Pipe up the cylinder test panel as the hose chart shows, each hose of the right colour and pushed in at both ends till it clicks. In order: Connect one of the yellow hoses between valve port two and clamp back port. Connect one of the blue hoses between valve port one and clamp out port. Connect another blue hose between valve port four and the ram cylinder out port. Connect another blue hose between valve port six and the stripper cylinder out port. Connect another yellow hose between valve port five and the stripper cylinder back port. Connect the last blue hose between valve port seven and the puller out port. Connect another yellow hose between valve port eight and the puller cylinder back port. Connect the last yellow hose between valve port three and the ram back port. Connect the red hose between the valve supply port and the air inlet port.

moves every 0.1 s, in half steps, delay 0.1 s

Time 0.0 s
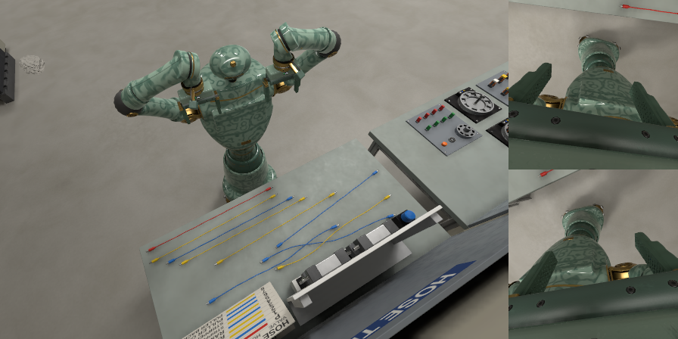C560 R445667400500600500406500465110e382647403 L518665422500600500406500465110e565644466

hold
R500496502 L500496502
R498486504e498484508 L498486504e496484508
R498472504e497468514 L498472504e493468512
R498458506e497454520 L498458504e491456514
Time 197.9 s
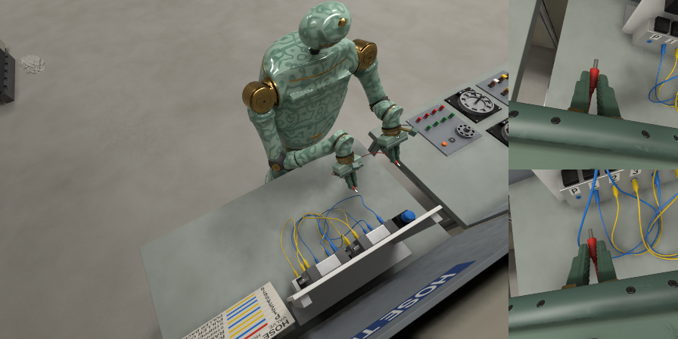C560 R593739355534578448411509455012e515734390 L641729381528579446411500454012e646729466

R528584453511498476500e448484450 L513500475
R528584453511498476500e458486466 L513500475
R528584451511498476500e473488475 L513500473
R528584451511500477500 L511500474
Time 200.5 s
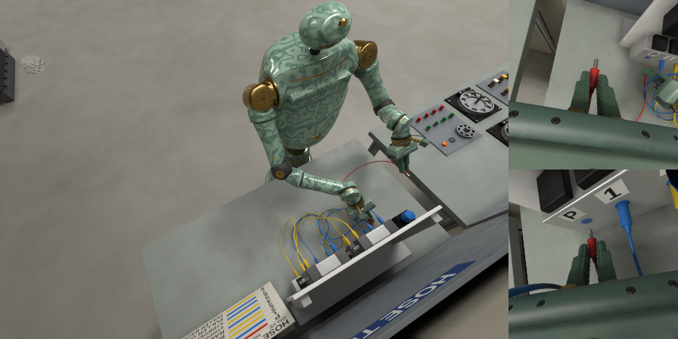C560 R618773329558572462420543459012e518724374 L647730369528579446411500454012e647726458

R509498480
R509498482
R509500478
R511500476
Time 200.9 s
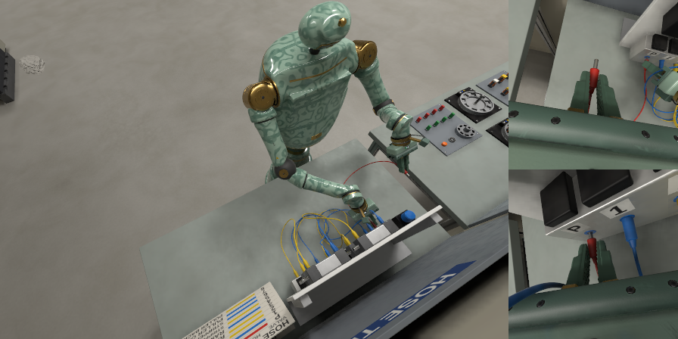C560 R620773326559572463420543458012e521721373 L646730370528579446411500454012e647726458

R511500474
R511500474
R509500480496502498500
R505500486e502496494
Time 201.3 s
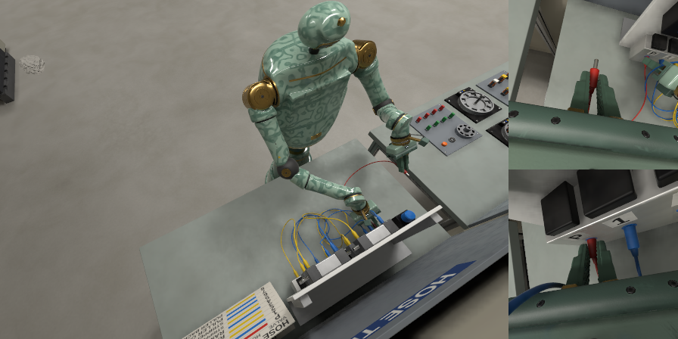C560 R621773324558573464420543458012e524719372 L646729370528579445411500454012e647726458

R502498492
R500498494
hold
hold
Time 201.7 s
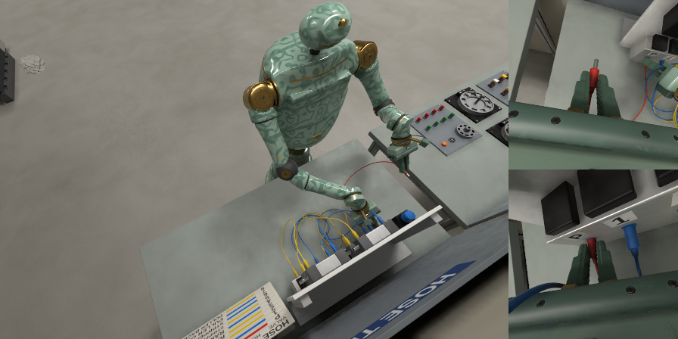C560 R621773324558572463420543458012e522720371 L647730369528579446411500454012e647726458

hold
hold
R500500500500500500500
hold
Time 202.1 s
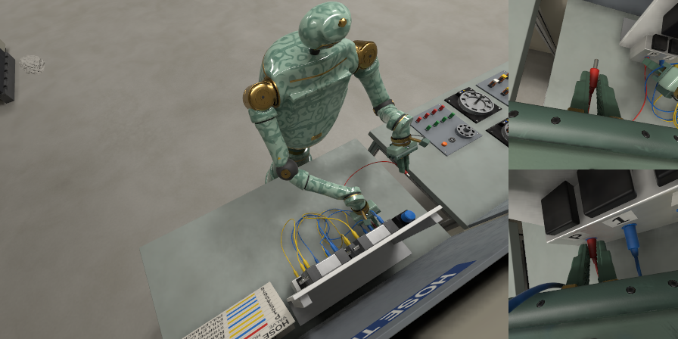C560 R621773324559572463420543458012e523720371 L647730369528579446411500454012e647726458

hold
hold
R500500500500500500514
hold
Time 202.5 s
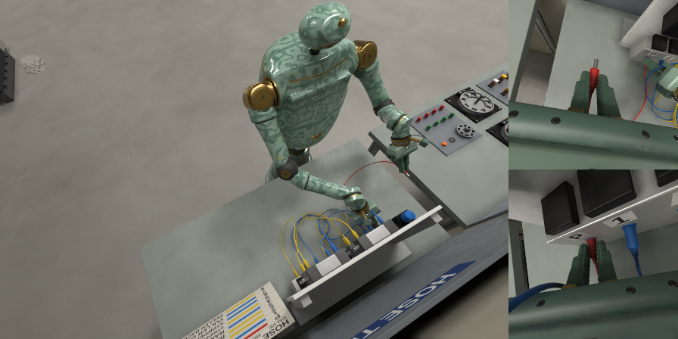C560 R621773324559572463420543458012e523720371 L647730369528579446411500454012e647726458

R498500502
R485490529498502498500
R467478562
R453468580498500500500
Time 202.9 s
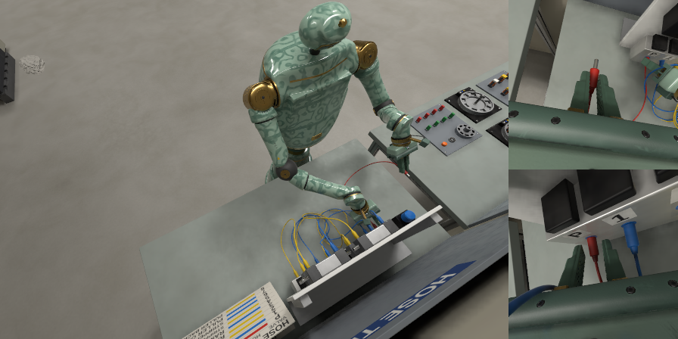C560 R620773326559572462420543458026e520721372 L647730369528579446411500454012e647726458

R445464580 L498498500
R437456561e427524515 L485502485
R426446537 L470508465
R419440518 L460510452
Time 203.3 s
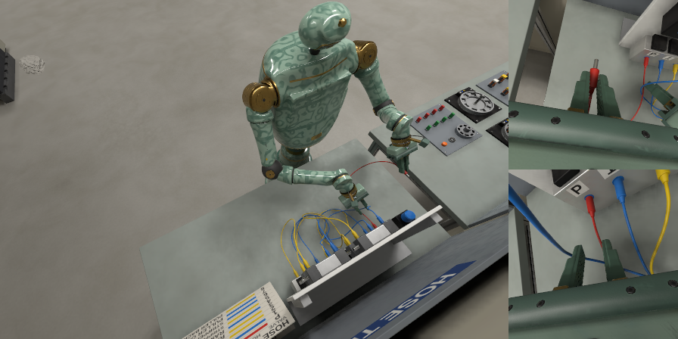C560 R609765341559571461420543458026e505730377 L646730368528579446411500454012e647726456

R416438512 L456510452
R416436512 L458508454
R416436510 L460510454
R416436508 L460510454
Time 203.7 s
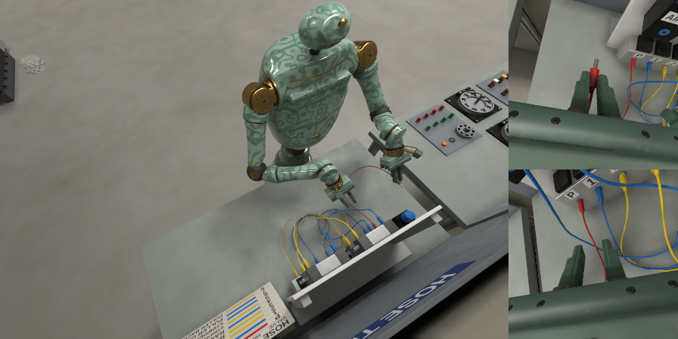C560 R591752344559571462420543458026e489729376 L637733358528579446411500454012e640727447

R416436510 L458510452
R416436510 L458510452
R418438510e425458483 L460508456
R444458506 L473506471498500500500
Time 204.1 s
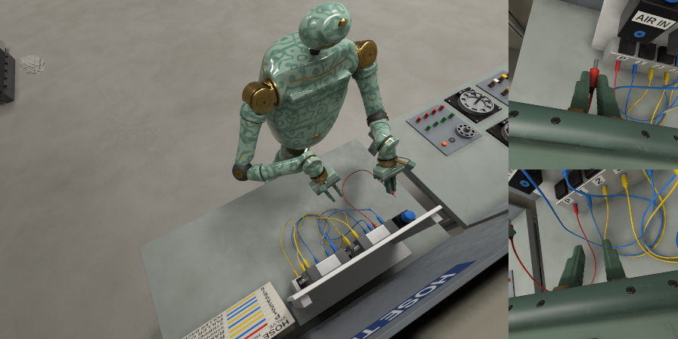C560 R573738346559571461420543458026e473724375 L628735347528579446411500454012e634726437

R478482503
hold
L502500502
hold
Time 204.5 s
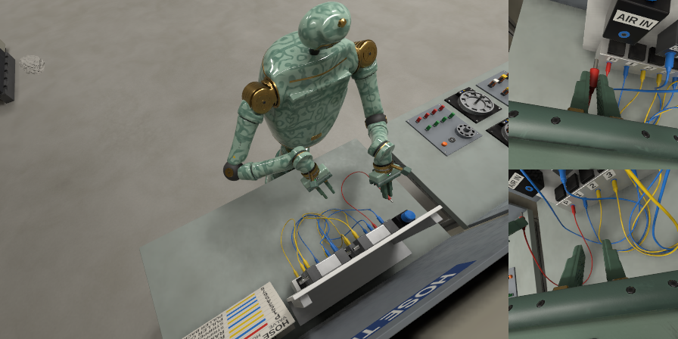C560 R566733347559571462420543458026e467720373 L625736344528579445411500454012e632725435

hold
hold
hold
hold
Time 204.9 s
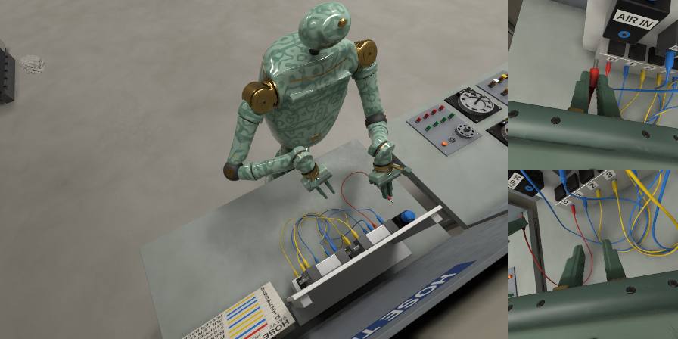C560 R566733346559571462420543458026e467720373 L625736343528579445411500454012e632725434

L491502476
L482506451502502500500
L479508443
L486506449
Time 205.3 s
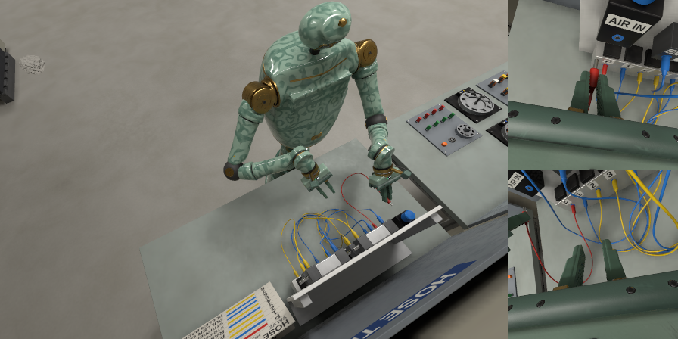C560 R566733347559571461420543458026e467720373 L623737339528579446411500454012e630723430

L496502460
L507498472e507480480
L509498478
L511500481
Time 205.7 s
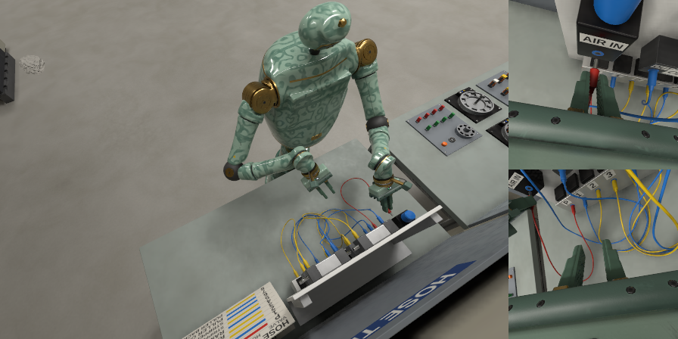C560 R566733347559571462420543458026e467720373 L622738329528579446411500455012e629718424

L509498482
L511498481
L513500477
L513500475
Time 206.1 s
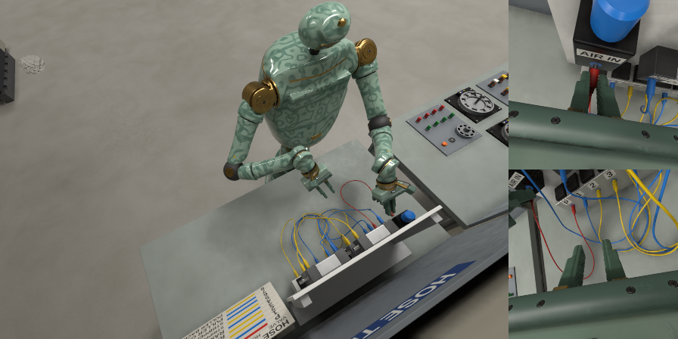C560 R566733347559571461420543458026e467720373 L624738326527580447411500455012e629716421

L513500475
hold
L506500490
L502500498
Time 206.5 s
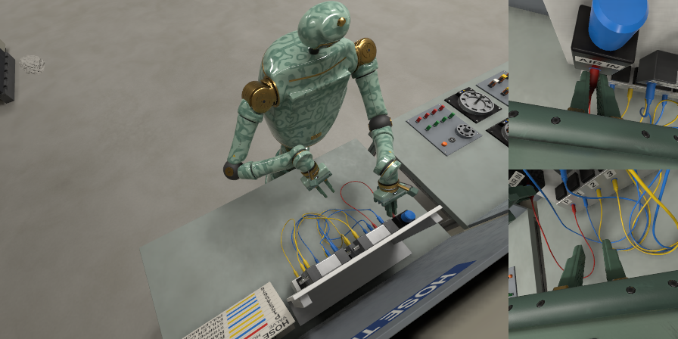C560 R566733347559571461420543458026e467720373 L625738325527581447411501455012e629714420

hold
L502500498
L502500498498500500500
hold
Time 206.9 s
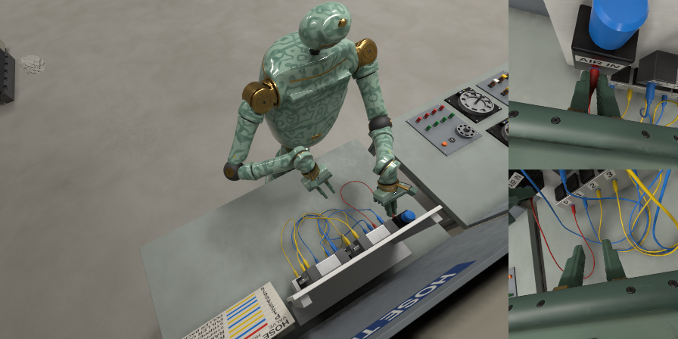C560 R566733347559571462420543458026e467720373 L625738325528580446411500455012e629715421

L500500498500500500500
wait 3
L500500500500500500514
hold
hold
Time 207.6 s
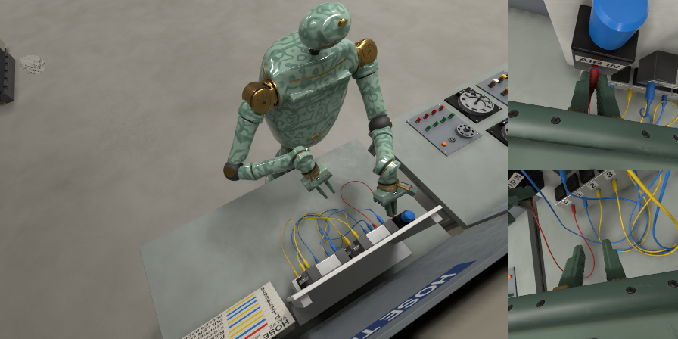C560 R566733347559571462420543458026e467720373 L624738325528580447411500454023e629715421

hold
L500498504
R490506502496500506500 L487492531498500500500
R478516503493500514500 L471482567
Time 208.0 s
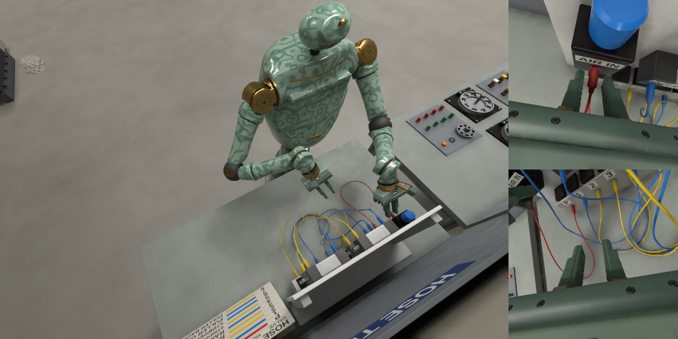C560 R566733346558571461420543458026e467720373 L624737326528580447411500454026e629715421

R472522505491500516500 L474486593
R472522505491500518500 L486498603e503550568
R472522503491500518500 L503510604
R472522503491500518500 L515516603
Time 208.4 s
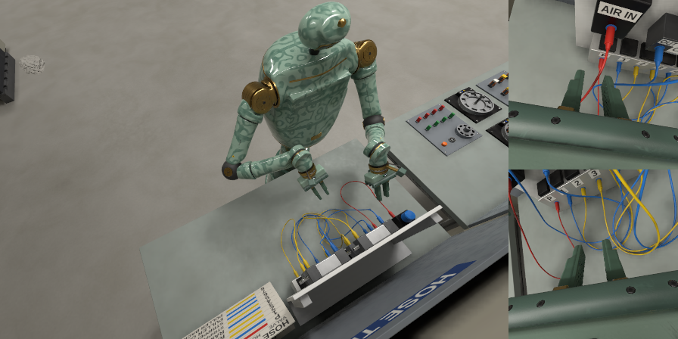C560 R560738347549575457415530456026e465720374 L620736345527579445411500455026e629725432

R472522503491500518500 L519520603
R472522505491500518500 L517522605
R472520503491502518500 L519520603e528520599
R470522503491502518500 L519520603500500498500e534510603
